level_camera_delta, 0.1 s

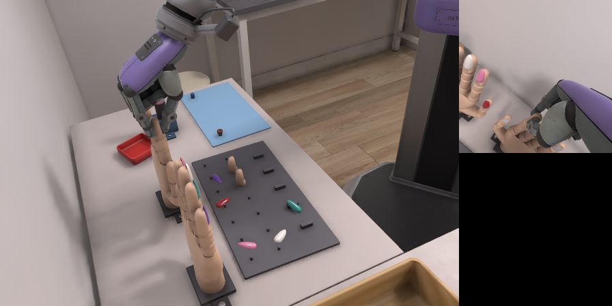R -140 323 493, -1 100 0, -91 -1 -42, 0, tips 16 42 120, 16 63 122, 7 32 70, -8 29 64, -17 31 56. Base. Camera 1312, -7 61 79, 99 11 0

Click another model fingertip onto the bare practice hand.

R500512500500500499500t502515494i502483495m500500500r500500499l500500501 B500500500
